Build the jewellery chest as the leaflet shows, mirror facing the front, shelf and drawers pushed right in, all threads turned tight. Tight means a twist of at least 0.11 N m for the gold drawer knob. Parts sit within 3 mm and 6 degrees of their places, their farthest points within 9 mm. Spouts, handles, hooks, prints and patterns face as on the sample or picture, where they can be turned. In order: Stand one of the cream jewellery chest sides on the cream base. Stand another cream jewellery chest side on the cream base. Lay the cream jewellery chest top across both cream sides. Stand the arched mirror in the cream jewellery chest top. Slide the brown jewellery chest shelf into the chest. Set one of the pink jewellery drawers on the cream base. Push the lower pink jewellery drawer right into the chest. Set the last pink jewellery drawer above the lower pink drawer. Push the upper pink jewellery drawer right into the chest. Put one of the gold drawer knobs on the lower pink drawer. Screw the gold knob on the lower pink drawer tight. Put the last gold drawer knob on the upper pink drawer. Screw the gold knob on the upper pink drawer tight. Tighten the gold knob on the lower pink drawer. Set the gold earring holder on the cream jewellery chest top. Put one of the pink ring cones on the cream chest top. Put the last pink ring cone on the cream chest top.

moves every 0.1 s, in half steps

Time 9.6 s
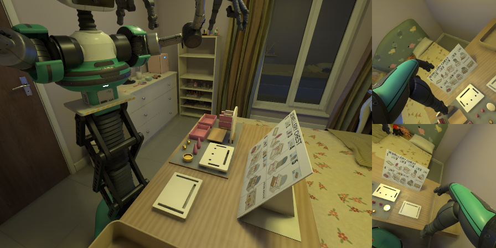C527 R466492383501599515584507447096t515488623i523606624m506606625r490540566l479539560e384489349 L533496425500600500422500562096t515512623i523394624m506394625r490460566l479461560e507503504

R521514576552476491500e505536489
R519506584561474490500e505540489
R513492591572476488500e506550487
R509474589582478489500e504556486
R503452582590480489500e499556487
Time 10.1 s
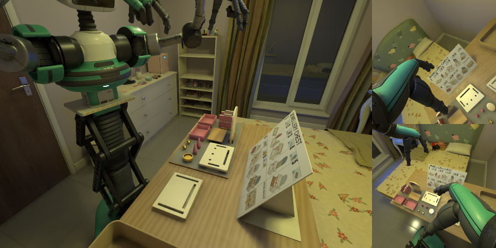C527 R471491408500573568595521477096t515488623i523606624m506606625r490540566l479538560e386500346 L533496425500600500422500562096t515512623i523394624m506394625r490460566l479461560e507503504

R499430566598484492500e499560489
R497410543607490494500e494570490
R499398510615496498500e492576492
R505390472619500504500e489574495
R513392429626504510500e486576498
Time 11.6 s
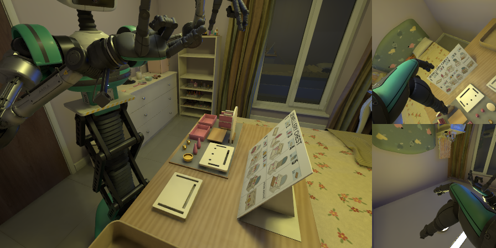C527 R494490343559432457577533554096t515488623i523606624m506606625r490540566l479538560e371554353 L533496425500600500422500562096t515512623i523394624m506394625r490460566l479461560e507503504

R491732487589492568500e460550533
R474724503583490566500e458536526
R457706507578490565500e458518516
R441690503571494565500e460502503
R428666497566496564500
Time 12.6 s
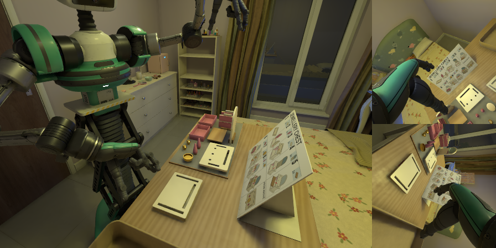C527 R467586338555576466550502587096t515488623i523606624m506606625r490540566l479538560e352556356 L533496425500600500422500562096t515512623i523394624m506394625r490460566l479461560e507503504

R439538496532504527500e483484493
R449526496525504521500e487486494
R461516498519504515500e491488495
R475510499512502509500
R487504501507500506500
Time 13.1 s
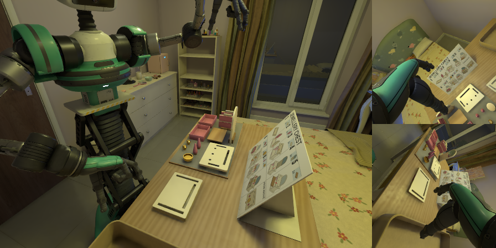C527 R455593338541589482553493585096t515488623i523606624m506606625r490540566l479538560e348553355 L533496425500600500422500562096t515512623i523394624m506394625r490460566l479461560e507503504

hold
hold
hold
R501498498t500504501i500493501m500496500 L504510509500494500500t500496501i500507501m500504500
R501498498498500499500t500510501i500487501m500490500 L508524523500488500500t500490501i500513501m500510500
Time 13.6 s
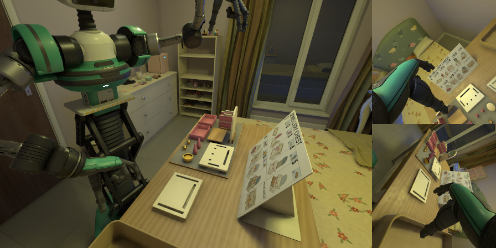C527 R454593337539591483553493585096t515490624i523601625m506604625r490540566l479538560e348553354 L533497426500600500420500560096t515510624i523399625m506396625r490460566l479461560e507504504

Rt500511501i500486501m500488500 L516544542500476500500t500489501i501514501m500512500
Rt500512500i501489500m500488500 L522560556500468500500t500488500i501511500m500512500
Rt500512500i501489500m500488500 L526570565500462500500t500488500i500511500m500512500
Rt500512500i500489500m500488500 L527574568500460500500t500488500i500511500m500512500
R500500500t500513500i500489500m500488500 L527576568502460501500t500487500i500511500m500512500
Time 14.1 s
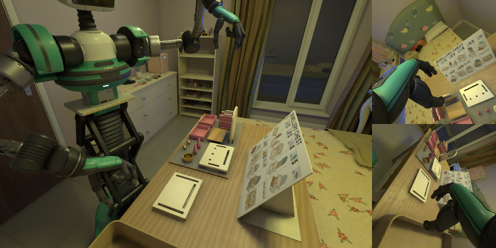C527 R454593338539590483553493585058t515510624i524581626m506584625r490540566l479538560e348553354 L539513441500600499406500534058t515490624i524419626m506416625r490460566l479461560e506512518

Rt500511500i500495500m500489500 L527578568502460501500t500489500i500512500m500512500
Rt500503500i500495500m500495500 L527578568500460500500t500490500i500507500m500512500
Rt500502500m500496500 L527576569500458500500t500491500i500506500m500505500
Rl500501500 L527574569502458501500t500498500m500505500
Rt500511499i499494499m500494499r500500498l500501498 L527576568502460501500t500497500
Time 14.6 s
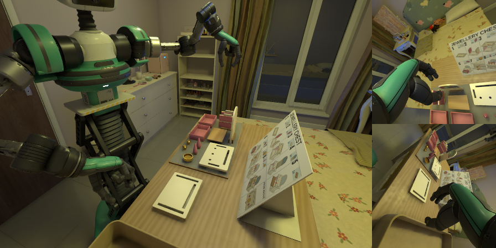C527 R454593338539590483553493585043t515517624i524574626m506575625r490540566l478539560e348553354 L545531457500600500400500501034t515478624i524430626m506428625r490460566l479461560e501518534

Rt500501500i500499500m500499500r500500501l501500500 L527576568500460500500t500498499i500503499m500502499
Rt499500500i500501500m500501500r500500501 L527576568500460500500t501489498i499506499m500505499r500500498l500500498
Rt500497500l500500501 L527576569500458500500t500499500i500501500m500501500r499500500l501500500
Rt500499500 L529576570502458501500t500494499i500502499m500503499r500500499l500500499
Ri500501500 L529576570502460501500t499504501i500497500m500498500r500500501l500500501
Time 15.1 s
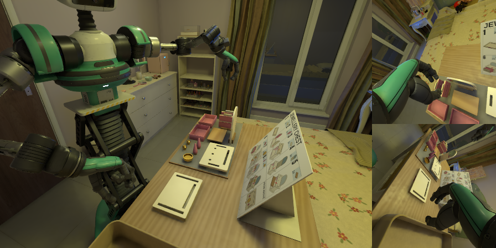C527 R454593338539590483553493585040t515519624i524574625m506574625r490540566l479539560e348553354 L553553476500600500407500462023t516471623i524434625m506433624r490460565l479461559e495520544

L527576568500460500500m500498501
L527576568501458498500i500497501
L527576568501458498500
L527576568500460500500
L527576568500460500500
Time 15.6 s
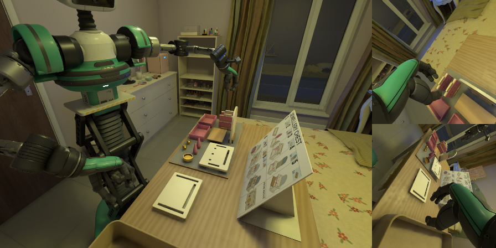C527 R454593338539590483553493585040t515519624i524574625m506574625r490540566l478539560e348553354 L559571492500600499424500435029t515475624i523431625m506431626r490460566l478461559e492522547

L527576568500460500500
L527576568500460500500
L527576568500460500500e507512489
L524578563501462498500e511514484
L520580549502470499500
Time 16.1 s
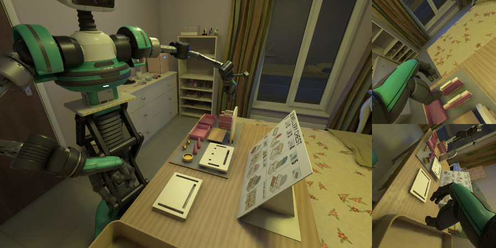C527 R454593338539590483553493585040t515519624i524574625m506574625r490540566l478539560e348553354 L567593510500600499455500411029t515475624i523431625m506431626r490460566l478461559e493525545

L513582535502480501500
L507568519500490500500
L502548507
L500524500
hold
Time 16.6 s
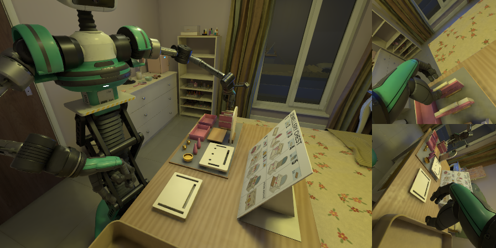C527 R454593337539590483553493585040t515519624i524574625m506574625r490540566l478539560e348553354 L568607514500600500460500408029t515475624i523431625m506431626r490460566l478461559e495530542

hold
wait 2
L498518499500498500500
L497538497
L497556497
L499558498501500498500
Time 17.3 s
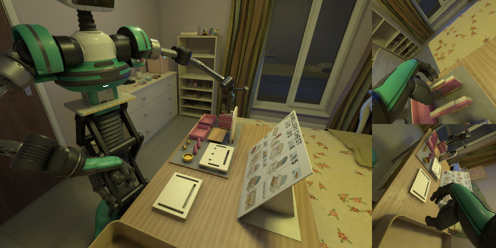C527 R454593338539590483553493585040t515519624i524574625m506574625r490540566l478539560e348553354 L568613513500600500461500408029t515475624i523431625m506431626r490460566l478461559e496533540

L500544500
L500524500
L500508500500500500500
hold
hold
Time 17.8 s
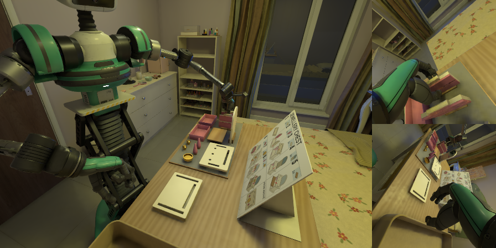C527 R454593338539590483553493585040t515519624i524574625m506574625r490540566l478539560e348553354 L568619513500600500461500408029t515475624i523431625m506431626r490460566l478461559e496535538

hold
Lt500495500i500505500m500506500
hold
Lt500495500i500505500m500506500
Lt500496500i500505500m500506500
Lt500496500i500505500m500506500
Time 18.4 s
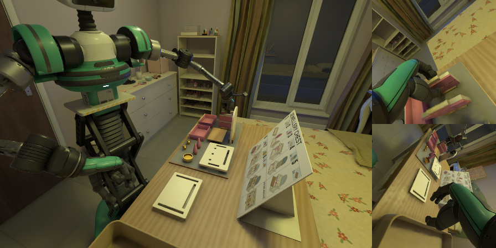C527 R454593338539590483553493585040t515519624i524574625m506574625r490540566l478539560e348553354 L568619513500600500461500408015t515469624i524438626m506440626r490460566l478461559e496535538

Lt500496500i500506500m500506500
Lt500496500i500506500m500506500
Lt500501500i500506500m500501499
Li500506500
Lt501486496i499506498m500507497r500500499l501500499
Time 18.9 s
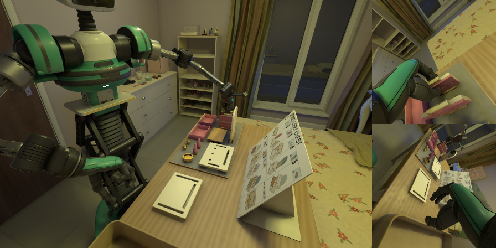C527 R454593338539590483553493585040t515519624i524574625m506574625r490540566l478539560e348553354 L568619513500600500461500408010t515469625i524445626m506444625r490460566l478461559e496535538

Lt503472490i497510495m499513494r500500497l501500497
Lt504464483i496514492m499516492
Lt504466484i497515492m499516491r500500497l501500497
Li497516493m500517491r500500497l501500498
Lr500500497l501500498
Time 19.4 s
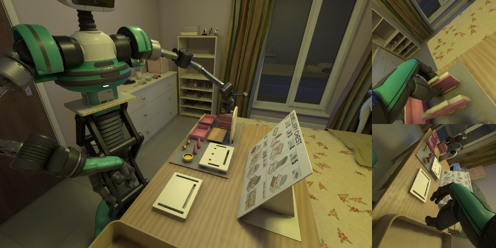C527 R454593338539590483553493585040t515519624i524574625m506574625r490540566l478539560e348553354 L568619513500600500461500408006t514465624i522444625m505445625r490460562l479461555e496535538

Lr500500497l500500498
hold
Lr500499497l500499498
hold
L501494498
L499486498m498518490r499499498l500499499
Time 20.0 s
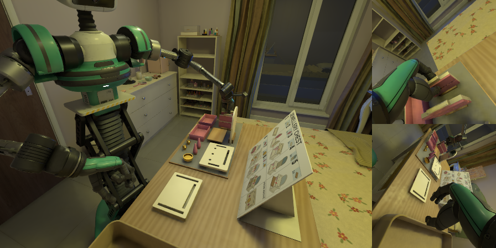C527 R454593338539590483553493585040t515519624i524574625m506574625r490540566l478539560e348553354 L568619513500600500461500408006t515465624i520444625m507445625r490460558l479460552e496535538

L498466499500504500500
L496446501500512500500
L491428502500520500500t503468485r500498499l500499499
L483418502500530500500i500518492m501516491
L474416497500538500500
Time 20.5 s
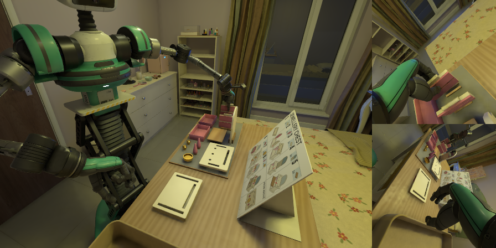C527 R454593337539590483553493585040t515519624i524574625m506574625r490540566l478539560e348553354 L566605513501600500449501414005t516465624i521444626m504446625r490458556l478458551e493528546

L463420490500540500500
L456434478499540502500t500468485i498516493
L452452462499542502500
L448474446500542500500
L445492437500542500500
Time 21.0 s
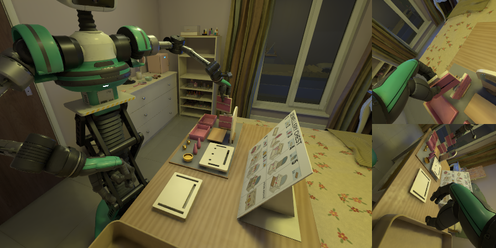C527 R454593338539590483553493585040t515519624i524574625m506574625r490540566l478539560e348553354 L556591508501600500424501435006t516465624i523444626m506445625r490457556l478458551e485517556

L444502431499540502500
L445504429499540502500
L448504426500540500500
L450504424500542500500
L456504419500542500500
